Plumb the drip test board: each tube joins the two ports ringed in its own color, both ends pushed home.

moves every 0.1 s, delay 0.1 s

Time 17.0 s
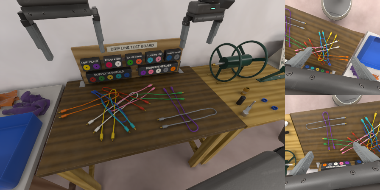C544 R550547365500600500405500467110e584481311 L459536323500600500405500468110e438467251 E480544

hold
R500498500 L500498500
R500493500e500493500 L500493500e500493500
R500486500e500486500 L500486500e500486500
R500478499e500479500 L500479499e500479500
R500473499e498476499 L500473499e501477499
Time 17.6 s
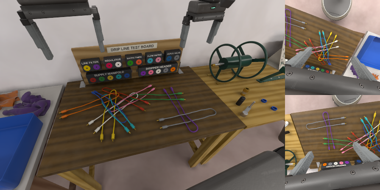C544 R550547365500600500405500467110e583480311 L459535323500600500405500468110e439466250 E480544

R500471499e497474498 L500471499e501476499
R499474500e498475499 L500473500e501476499
R499476500e500476500 L500477500e500476500
R500476500e500476500 L499476500e500476500
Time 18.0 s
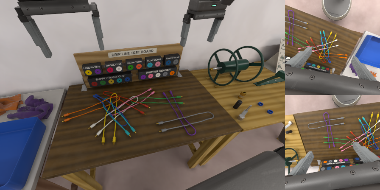C544 R550545365500600500405500467110e582479311 L459534323500600500405500468110e439465250 E480544

R501477500e501477500 L499477500e499476500
R500476500e500476500 L500476500e500477500
R500477500e500477501 L500477499e500477500
R499477500e500477500 L500478500e500477500
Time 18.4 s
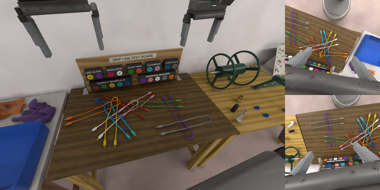C544 R550545365500600500405500467110e582479311 L459534323500600500405500468110e439465250 E480544

R500477500e500477500 L500477500e500477500
R500477500e500477500 L500477500e500477500
R500477500e500477500 L500477500e500477500
R500481499e503479501 L500481499e499478501
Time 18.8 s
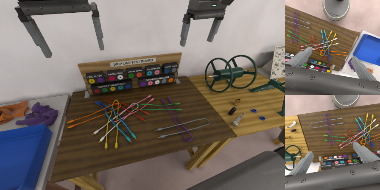C544 R550545365500600500405500467110e582481311 L459534323500600500405500468110e439467250 E480544

R500486499e505482502 L500486500e498480502
R500493500 L500493500
hold
hold
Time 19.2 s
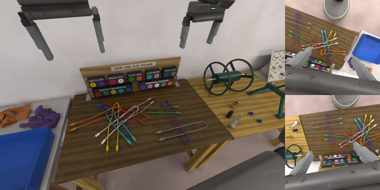C544 R550547365500600500405500467110e584482312 L459536323500600500405500468110e438467251 E480544

hold
hold
hold
R500499499 L500499499 B500500497
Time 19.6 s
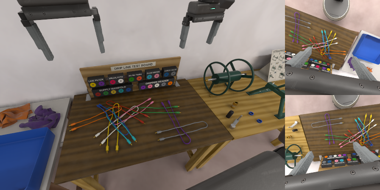C544 R550547365500600500405500467110e584481311 L459536323500600500405500468110e438467251 E480544

B500500490
B500500478
B500500466
R503500499 B500500453
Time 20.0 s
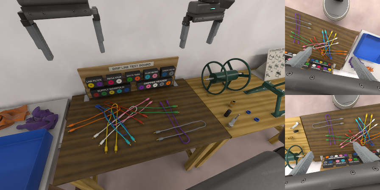C544 R550547365500600500405500467110e584481311 L459536323500600500405500468110e439467251 E480544

L503499500 B500500444
R503499499 L503499500 B500500435
B500500429
R501499499 B500500423
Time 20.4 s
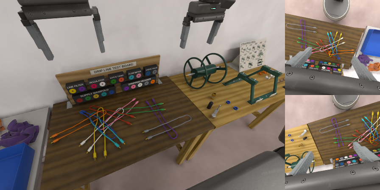C544 R550547364500600500405500467110e586481309 L459535323500600500405500468110e439467252 E480544

B500500418
B500500416
B500500416
B500500417
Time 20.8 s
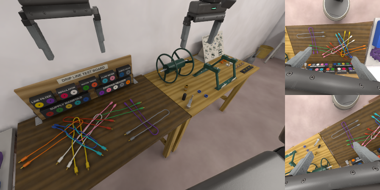C544 R551547364500600500405500467110e584481311 L460536323500600500405500468110e439467251 E480544

B500500421
B500500427
B500500433
B500500441
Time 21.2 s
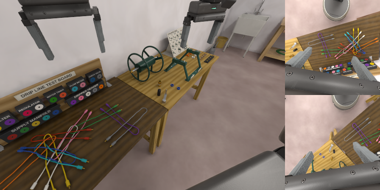C544 R551547364500600500405500467110e586481309 L459535323500600500405500468110e439467252 E480544

B500500451
R498500500 B500500461
B500500474
R497500500 L498500499 B500500486
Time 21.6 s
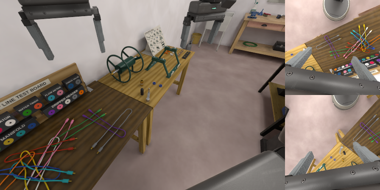C544 R550547364500600500405500467110e584481311 L459535323500600500405500468110e438467251 E480544

R496499500 L497500499 B503500495
B513500499
B527500500
B541500500
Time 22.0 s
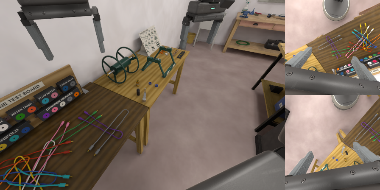C544 R550546365500600501406500467110e583481312 L459535323500600500405500467110e438467252 E480544

B552500500
R499504509 B560500500
B565500500
B564500499
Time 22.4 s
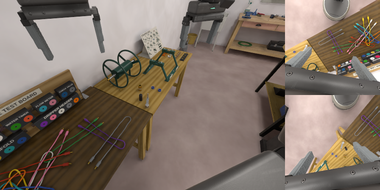C544 R550547365500600500406500467110e583481311 L459535323500600500405500468110e438467251 E480544

B561500499
B555500499
B546500499
B532500499
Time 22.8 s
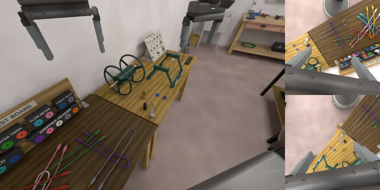C545 R550547365500600500405500467110e583481312 L459536323500600500405500468110e438467252 E480544

B519500500
B506500504
B500500515
B499500531
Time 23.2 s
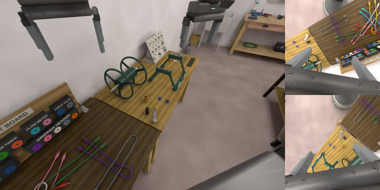C545 R550547364500600500405500467110e584481309 L459536323500600499405500468110e439467249 E480544

R497499498 L498499497 B499500548
L494502503 B500500561
R494502505 B500500570
B501500575
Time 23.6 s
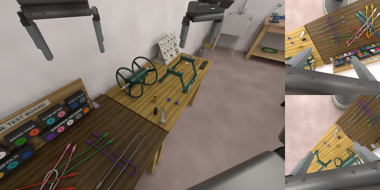C544 R550547365500600501406500467110e583482312 L459535323499600500405500467110e438467251 E480544

B500500575
L501498495 B500500571
B499500562
B500500549
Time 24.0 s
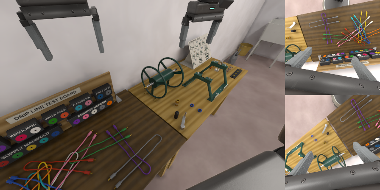C544 R550547365500600500405500467110e581481313 L459535323500600500405500468110e438467249 E480544

L502500502 B500500534
B500500517
R503500500 L503500501
R504499498
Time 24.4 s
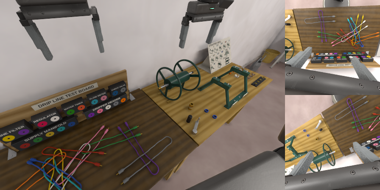C544 R550547365501600500405501467110e584481311 L459536323500600500405500468110e439467250 E480544

R503499498
hold
L499500501
hold
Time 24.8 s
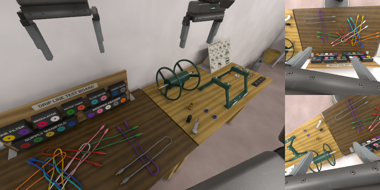C544 R550547365500600500405500467110e583481312 L459535323500600500405500468110e438467251 E480544

hold
hold
hold
hold
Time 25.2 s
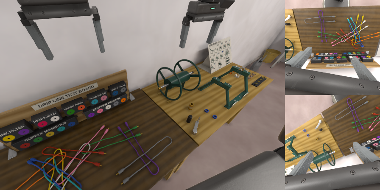C544 R550547365500600500405500467110e583481311 L459535323500600500405500468110e439467250 E480544

hold
E512506
E536519
E563533
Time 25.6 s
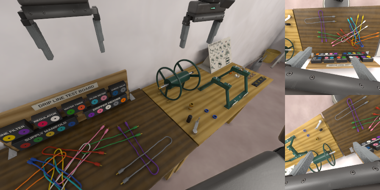C545 R551547364500600500405500468110e584481311 L460535323500600500405500468110e439467251 E481544

E576540
E567535
hold
hold
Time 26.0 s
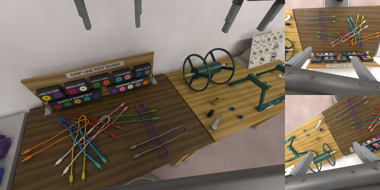C552 R584544348500600500400500493110e602479288 L485533332500600500400500494110e446464268 E496552

hold
hold
hold
hold
hold
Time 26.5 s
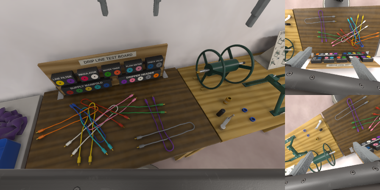C555 R592543342500600500400500501110e606478281 L493532333500600500400500501110e449463272 E500554

hold
L500501500500499500500
L500503501500497499500
L500505502499495499500
L500507503499492498500
L500510504499490498500
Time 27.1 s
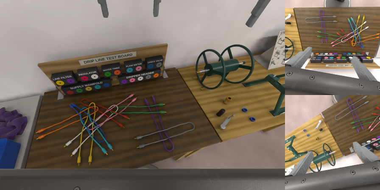C555 R592543342500600500400500501110e606478281 L493533333501600500400501498110e448464273 E500554

L500512505499488497500
L501514505498485496500
L501516505498482496500
L501519506497480496500e486507516
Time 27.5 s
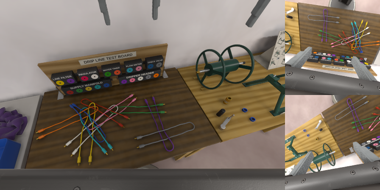C555 R592543342500600500400500501110e606478281 L493538335505600498402505479110e444466279 E500554

L501521507497478495500e485508517
L501522507496476495500
L501524506496473494500
L500525506494471494500
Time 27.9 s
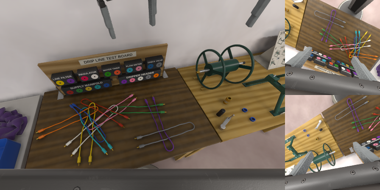C555 R592543342500600500400500501110e606478281 L494546338512599496414509450110e438470287 E500554

L500526506493469494500
L500527507493467494500
L500529506492465495500
L499529506490463494500e476522524
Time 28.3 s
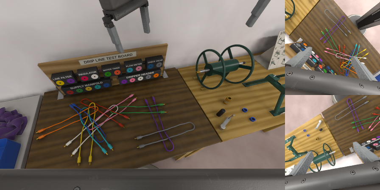C555 R592543342500600500400500501110e606478280 L494555340521598495438509422110e431475295 E500554

L499529505489461494500e475524523
L498530505488459494500e472527523
L497530504487458494500e471531524
L495530504486457494500e470533522
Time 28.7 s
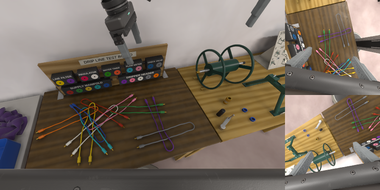C555 R592543342500600500400500501110e606478281 L494566342531595494485499401110e421484304 E500554

L495530504485456494500e470535520
L493530504484455494500e470537518
L492530504483454494500e470539516
L490530504482454494500e470540514
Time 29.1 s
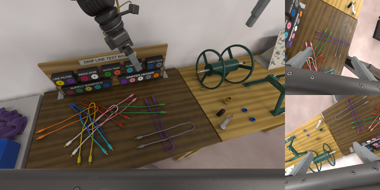C555 R592543342500600500400500501110e606478281 L492578344541591497541479411110e410498312 E500554

L489529504481453494500e470541511
L486529503480452493500e469542508
L484529503480452493500e469542504
L482529503480452493500e470543502
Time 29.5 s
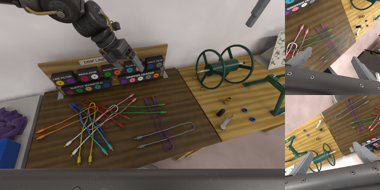C555 R592543342500600500400500501110e606478281 L488590346548587503580457459110e399513317 E500554

L481528503480453493500e472541499
L479527502480453492500e472540496
L477527501481453492500e473538493
L476525501482454492500e474537491
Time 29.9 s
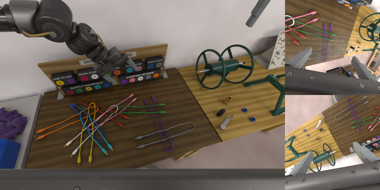C555 R592543342500600500400500501110e606478281 L481600347552584512581447525110e387529317 E500554

L474525500482455491500e475535488
L473524500483456491500e474535486
L472523499483457491500e477533485
L471521498485459491500e478529484
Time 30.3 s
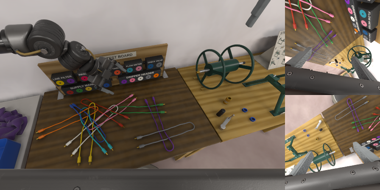C555 R592543342500600500400500501110e606478281 L469612347551583525536454581110e375547311 E500554

L471521497486460491500e480525483
L470519497487462491500e481524482
L471517496488463491500e482521482
L471516496490465491500e483519481
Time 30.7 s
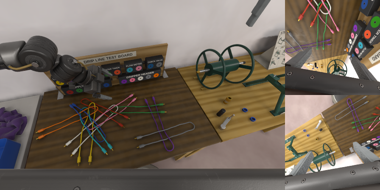C555 R592543342500600500400500501110e606478281 L458618346545582534484469594110e367555304 E500554

L472515495492467492500e485517482
L473514495493470492500e487515482
L474511495493472493500e486515483
L475510494494474493500
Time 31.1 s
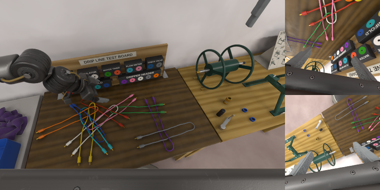C555 R592543342500600500400500501110e606478281 L447625345537582543443484581110e362562297 E500554

L478509495495477494500
L480508495497480494500
L483506495497482495500e491508488
L485505495498484496500
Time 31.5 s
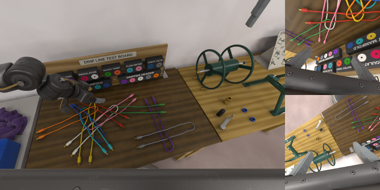C555 R592543342500600500400500501110e606478281 L439628343531582548421494561110e358565292 E500554

L487504496498487497500
L489503497499490497500
L492502498499493498500
L496501499500496499500
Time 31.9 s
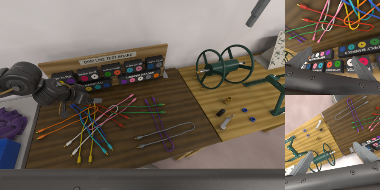C555 R592543342500600500400500501110e606478281 L434629342526582551412499548110e357566290 E500554

hold
hold
L500500500
hold
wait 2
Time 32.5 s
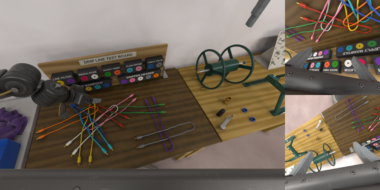C555 R592543342500600500400500501110e606478281 L433630341525582552410500545110e356566289 E500554

R500503501500499500500
R500509503499498499500
R499519505499495499500
R497528507499493498500e508515515
R496537509499491498500e512521519
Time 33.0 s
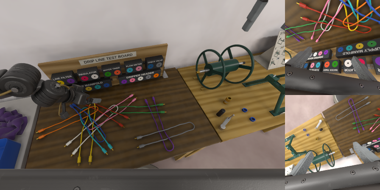C555 R592549344502600499400502495110e608481284 L433630341525582552410500545110e356566289 E500554

R495546510498489498500e512527524
R493553511499487499500e514531525
R490559511500485499500e516537526
R487562509502484500500e518542525
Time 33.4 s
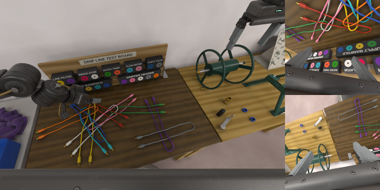C555 R590566347504600498402504481110e611489291 L433630341525582552410500545110e356566289 E500554

R484566507503484502500e520548524
R481566505505485504500e522552520
R478566502506486505500e523555517
R476563499508487506500e522557513
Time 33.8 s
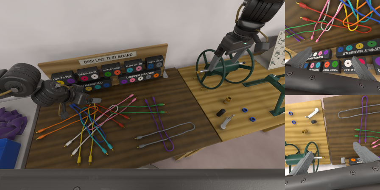C555 R582594350501600504409502460110e620511302 L433630341525582552410500545110e356566289 E500554

R474560496509489508500e523559508
R475553494511491509500e522559502
R476547492512494510500e522556496
R479540491512496509500e523555491
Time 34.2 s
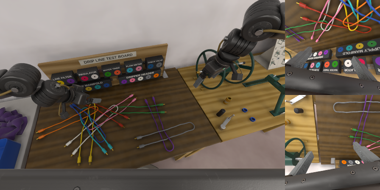C555 R573613349491598515414500449110e626528304 L433630341525582552410500545110e356566289 E500554

R482533490512499509500e520552488
R485526490513500509500e520548483 Le500500500
R489520490513502508500e519542480
R493514491512504507500e518537479
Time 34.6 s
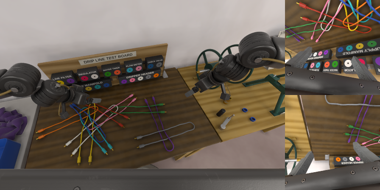C555 R566625345479593531415498448110e634548300 L433630341525582552410500545110e356566289 E500554

R497511491510505506500e516532479
R500507492509505505500e512526480
R501505493508504504500e511522481
R502503494507504503500e508516484
